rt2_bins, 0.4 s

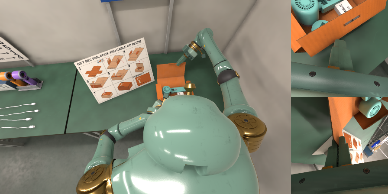R 581 -288 114, -13 73 -68, -88 23 41, 1. L 344 -129 73, 34 -60 -72, -87 -49 0, 0. Base. Camera 108 62 804, 42 -9 -90, -33 -94 -6

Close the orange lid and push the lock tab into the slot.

0 86 140 149 111 64 131 255 128 128 128 128 128 128 255 128 128 128
